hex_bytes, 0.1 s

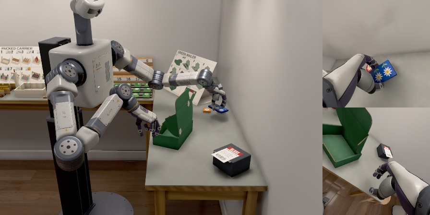R -61 645 1178, 0 100 0, 100 0 3, 36, tips 15 21 124, 24 72 125, 6 72 125, -10 40 66, -22 39 60. L 325 721 1632, 0 100 1, -82 0 -57, 50, tips 15 -15 124, 24 -80 125, 6 -80 125, -10 -42 56, -22 -42 51. Base. Camera 1594, 0 40 91, 100 0 0

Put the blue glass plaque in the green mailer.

8008008008008008009FE8008008008008008008008008008008008008008008007F28257E47F67FB8E8A19800800800800800800800800800800800800800800800800800800
